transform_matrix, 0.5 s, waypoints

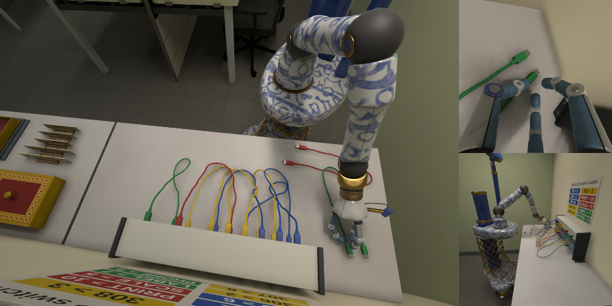R 492 429 839, 59 48 -64, 80 -46 39, 24, tips 0 -19 146, 18 10 147, -17 10 147. Base. Camera 706 168 1566, -32 -28 -90, -56 83 -5
matrix: 0.111 0.797 0.594 0.492 0.741 -0.465 0.485 0.429 0.662 0.387 -0.642 0.839; gripper: 0.024; thumb: 0.000 -0.019 0.146; index: 0.018 0.010 0.147; middle: -0.017 0.010 0.147
base: 0.000 0.000 0.000

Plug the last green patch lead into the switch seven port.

matrix: 0.117 0.784 0.609 0.506 0.736 -0.480 0.478 0.445 0.667 0.392 -0.633 0.815; index: 0.018 0.011 0.147
